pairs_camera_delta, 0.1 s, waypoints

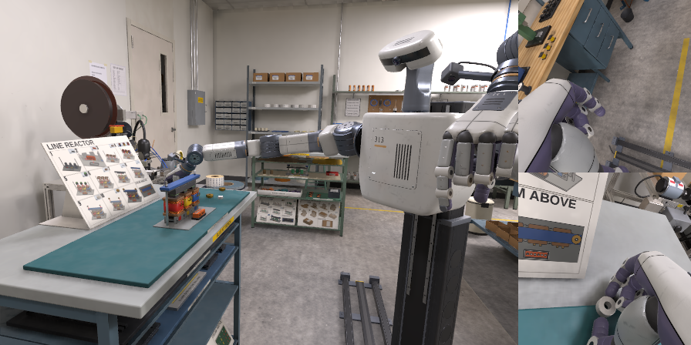R -385 101 1406, -16 99 1, -75 -13 65, 14, tips 17 26 106, 17 67 108, 6 43 74, -10 40 66, -21 39 59. L 266 31 418, -2 98 17, 87 -7 49, 45, tips 15 -6 124, 15 -88 126, 7 -44 74, -10 -40 66, -21 -39 60. Base. Camera 1223, 2 -98 -18

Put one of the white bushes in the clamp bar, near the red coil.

R: position x=+0 y=+1 z=+1 rotation rx=+0.0 ry=+0.0 rz=+0.0 grip=-10 thumb thumb_x=+1 thumb_y=+7 thumb_z=+0 index index_x=+0 index_y=-6 index_z=+0 middle middle_x=+0 middle_y=+0 middle_z=+0 ring ring_x=+0 ring_y=+0 ring_z=+0 little little_x=+0 little_y=+0 little_z=+0 | L: position x=+0 y=+0 z=+0 grip=+1 thumb thumb_x=+0 thumb_y=+0 thumb_z=+0 index index_x=+0 index_y=-1 index_z=+0 middle middle_x=+0 middle_y=+0 middle_z=+0 ring ring_x=+0 ring_y=+0 ring_z=+0 little little_x=+0 little_y=+0 little_z=+0 | base forward=+0 left=+0 turn_left=+0.0
